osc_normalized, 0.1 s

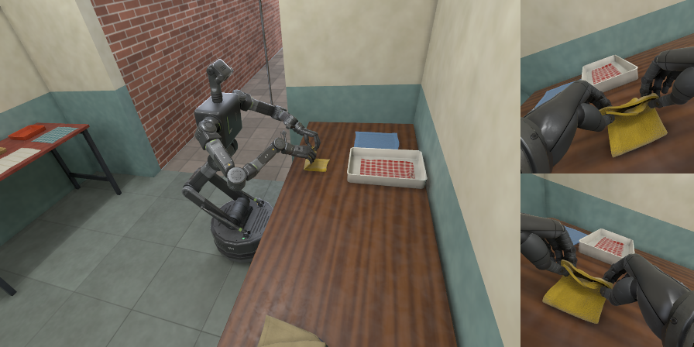R 557 -47 87, 30 40 -87, 94 1 33, 5, tips 15 39 124, 21 58 125, 5 59 125, -13 55 122, -28 57 109. L 563 46 89, 30 -40 -86, -94 0 -33, 1, tips 15 -38 124, 21 -55 125, 4 -53 125, -13 -49 122, -27 -51 110. Base. Camera 829 -1388 986, -33 74 -58, 94 31 -13

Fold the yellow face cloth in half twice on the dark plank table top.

[0.028, 0.000, -0.023, 0.002, 0.051, 0.000, 1.00, 0.000, 0.000, 0.000, 0.000, 0.000, 0.000, 0.000, -0.008, 0.000, 0.000, 0.000, 0.000, 0.006, -0.005, 0.000, 0.023, 0.001, -0.021, 0.001, 0.051, 0.000, 1.00, 0.000, 0.000, 0.000, 0.000, 0.000, 0.000, 0.000, 0.000, 0.000, 0.000, 0.006, 0.000, 0.000, 0.000, 0.000, 0.000, 0.000, 0.000]
